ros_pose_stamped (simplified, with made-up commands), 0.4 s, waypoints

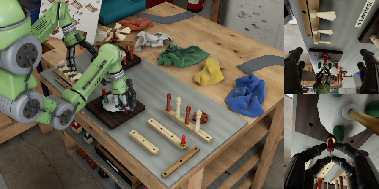R 479 -178 942, 9 -26 -96, 91 41 -2, 14, tips 18 -17 146, 18 13 145, -18 8 146, -18 -9 145. L 492 141 1008, 4 -50 -87, 100 9 0, 126, tips 18 74 147, 18 -74 147, -18 -74 147, -18 74 147. Base. Camera -177 -999 1885, 51 57 -64, 73 -68 -2
right_pose: {position: {x: 0.4792, y: -0.1777, z: 0.9416}, orientation: {x: 0.535, y: 0.834, z: -0.083, w: 0.110}}
right_gripper: {position: 0.0141}
right_thumb: {thumb_x: 0.0179, thumb_y: -0.0170, thumb_z: 0.1457}
right_index: {index_x: 0.0184, index_y: 0.0130, index_z: 0.1451}
right_middle: {middle_x: -0.0184, middle_y: 0.0077, middle_z: 0.1459}
right_ring: {ring_x: -0.0184, ring_y: -0.0087, ring_z: 0.1454}
left_pose: {position: {x: 0.4923, y: 0.1405, z: 1.0078}, orientation: {x: 0.653, y: 0.712, z: -0.175, w: 0.191}}
left_gripper: {position: 0.1261}
left_thumb: {thumb_x: 0.0184, thumb_y: 0.0739, thumb_z: 0.1466}
left_index: {index_x: 0.0184, index_y: -0.0741, index_z: 0.1465}
left_middle: {middle_x: -0.0184, middle_y: -0.0741, middle_z: 0.1465}
left_ring: {ring_x: -0.0184, ring_y: 0.0740, ring_z: 0.1466}
base: {forward: 0.0000, left: 0.0000, turn_left: 0.000}

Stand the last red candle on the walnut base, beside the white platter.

right_pose: {position: {x: 0.4875, y: -0.2128, z: 0.9816}, orientation: {x: 0.535, y: 0.834, z: -0.083, w: 0.109}}
right_gripper: {position: 0.0273}
right_thumb: {thumb_x: 0.0189, thumb_y: -0.0217, thumb_z: 0.1463}
right_index: {index_x: 0.0184, index_y: 0.0210, index_z: 0.1457}
right_middle: {middle_x: -0.0184, middle_y: 0.0206, middle_z: 0.1469}
right_ring: {ring_x: -0.0184, ring_y: -0.0211, ring_z: 0.1465}
left_pose: {position: {x: 0.4923, y: 0.1406, z: 1.0078}, orientation: {x: 0.653, y: 0.712, z: -0.174, w: 0.192}}
left_thumb: {thumb_x: 0.0184, thumb_y: 0.0740, thumb_z: 0.1466}
left_ring: {ring_x: -0.0184, ring_y: 0.0741, ring_z: 0.1465}
base: {forward: -0.0003, left: -0.0002, turn_left: 0.000}
